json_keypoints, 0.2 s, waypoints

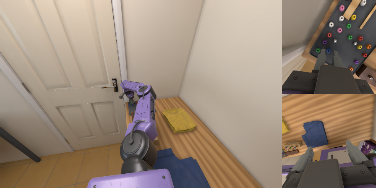R 355 47 496, 0 0 -100, 0 -100 0, 94. L 49 845 53, 22 10 -97, 45 -89 1, 22. Base. Head 84 33. Camera 59 90 635, 9 83 -55, 99 -10 0
{"right": {"points": [355.1, 47.1, 616.5, 355.0, 104.1, 496.5, 355.0, -9.9, 496.4]}, "left": {"points": [22.6, 833.1, 169.6, 58.2, 826.3, 53.3, 39.4, 863.9, 53.0]}, "base": [0.0, 0.0, 0.000], "head": [1.466, 0.577]}

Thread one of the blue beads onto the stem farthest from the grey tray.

{"right": {"points": [355.5, 46.5, 616.4, 355.3, 103.6, 496.4, 355.3, -10.4, 496.3]}, "left": {"points": [24.5, 837.1, 168.0, 58.2, 830.3, 51.1, 39.1, 867.7, 51.0]}}
